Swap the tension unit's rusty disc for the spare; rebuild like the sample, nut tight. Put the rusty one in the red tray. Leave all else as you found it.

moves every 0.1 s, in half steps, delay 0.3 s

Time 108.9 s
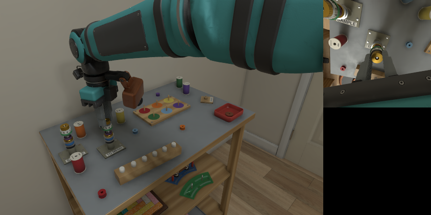C529 R454586383500600500545500589023

hold
R502498500500498500511
hold
hold
hold
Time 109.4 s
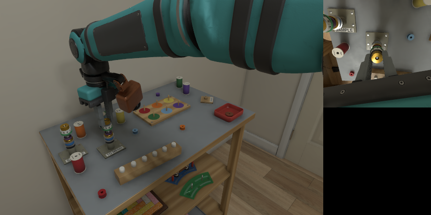C529 R454586383500600500557500582023

R502498498500490500500
R502498498500450500500
R502498498500406500500
R502496498500380500500
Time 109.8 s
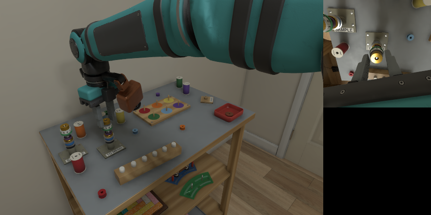C529 R454586383500600500557500582034

R502498498500374500500
R500498498500374500500
R500498500500374500500
R500496500500374500500
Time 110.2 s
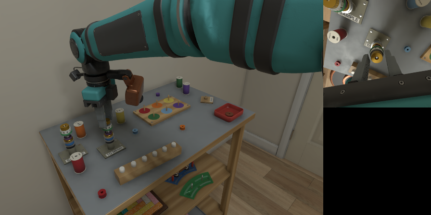C529 R454586383500600500511500599034

R502496498500374500500
R502498498500374500500
R502498498500374502500
R502498500500374502500
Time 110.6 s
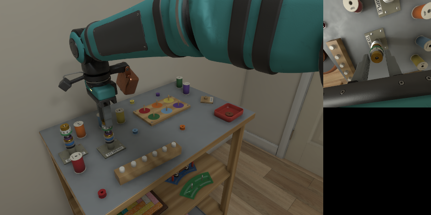C529 R454586383500600500435501576034

R502498498500374502500
R502498498500374500500
R502498498500374500500
R502498500500372500500
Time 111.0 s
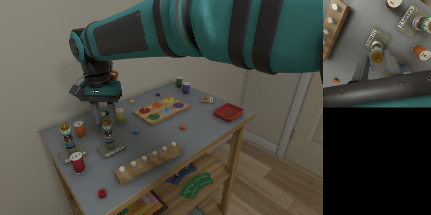C529 R454586383500600500400500503034

R502498500500372500500
R500496500500374500500
R500496498500374500500
R502498498500374500500
